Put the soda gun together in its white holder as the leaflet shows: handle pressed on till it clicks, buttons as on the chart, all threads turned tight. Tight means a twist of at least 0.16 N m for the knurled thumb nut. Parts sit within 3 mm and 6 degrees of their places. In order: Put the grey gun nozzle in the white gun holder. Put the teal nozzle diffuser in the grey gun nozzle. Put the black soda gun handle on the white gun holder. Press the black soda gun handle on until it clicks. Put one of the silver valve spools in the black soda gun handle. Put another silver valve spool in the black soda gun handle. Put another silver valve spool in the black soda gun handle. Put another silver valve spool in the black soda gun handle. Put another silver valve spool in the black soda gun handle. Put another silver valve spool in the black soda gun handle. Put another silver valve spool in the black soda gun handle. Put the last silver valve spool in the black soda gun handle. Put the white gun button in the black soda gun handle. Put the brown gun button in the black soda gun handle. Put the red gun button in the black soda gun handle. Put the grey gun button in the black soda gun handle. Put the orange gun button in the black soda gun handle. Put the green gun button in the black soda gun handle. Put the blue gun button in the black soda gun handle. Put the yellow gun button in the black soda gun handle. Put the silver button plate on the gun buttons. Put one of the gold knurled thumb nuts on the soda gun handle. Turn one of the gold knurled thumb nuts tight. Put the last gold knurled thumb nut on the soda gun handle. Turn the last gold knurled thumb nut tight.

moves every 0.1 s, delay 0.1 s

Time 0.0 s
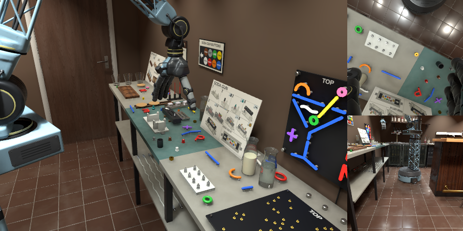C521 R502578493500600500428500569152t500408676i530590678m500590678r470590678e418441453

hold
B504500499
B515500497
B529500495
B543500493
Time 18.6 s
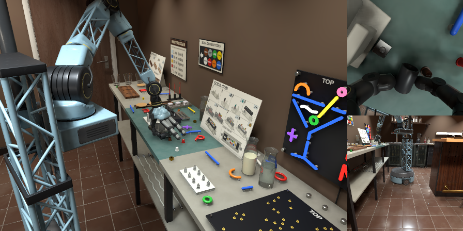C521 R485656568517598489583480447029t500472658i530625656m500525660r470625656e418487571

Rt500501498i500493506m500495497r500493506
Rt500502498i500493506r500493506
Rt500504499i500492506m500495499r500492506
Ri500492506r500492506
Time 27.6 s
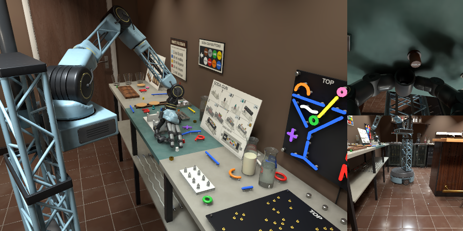C521 R485657557475590464570491429027t500473658i530613666m500523660r470606671e430505579

R500481500i500492505
R501473500i500492505
R500473500i500492505r500499500
R500483500i500491504
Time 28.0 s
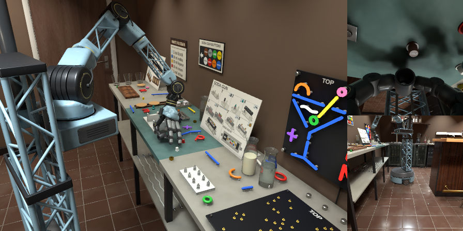C521 R485649557474590464570492429026t500473658i530603672m500523660r470600675e428498576

R500494500
Rr500497501
hold
R500499499500498499500i500499501r500496502
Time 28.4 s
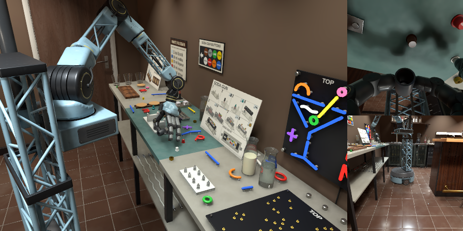C521 R485646557474590464570492429026t500473658i530595676m500523660r470597675e427497575

R499497499504490496500
R497495499508481492500
R496494498512475490500
R496496497514473490500e486462477
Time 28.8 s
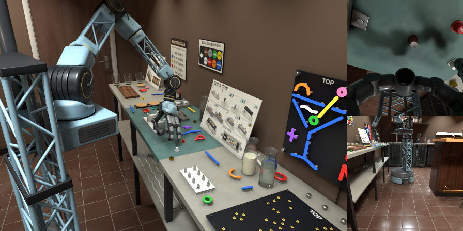C521 R484645557486594467581492442026t500473658i530594676m500523660r470595676e422488571

R497498497515472491500e502460471
R497499497514474492500
R498499498511480495500e524469470
R500499498508487497500
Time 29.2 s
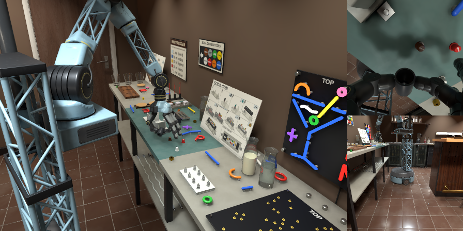C521 R483645556506599485596490474026t500473658i530594677m500523660r470595677e426474559

R500500499506490498500
R500500500506491499500
R500500499506491499500
R500500498506492499500
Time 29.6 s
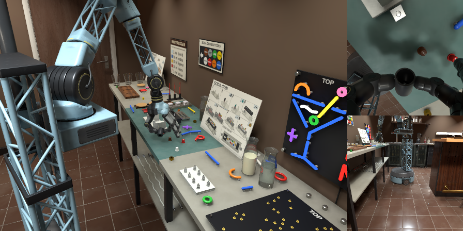C521 R484645556510599495599490488026t500473658i530594677m500523660r470595677e438468550

R499500499505492500500
R500499499505493500500
R501500499505493500500
R501500499505494500500
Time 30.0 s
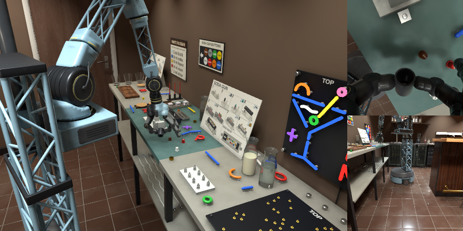C521 R483645556511599503599489499026t500473658i530594677m500523660r470595677e453464539

R500500499505493501500
R500499499504493501500e539499468
R501500499504493500500e538501468
R501500499505493500500e536503468
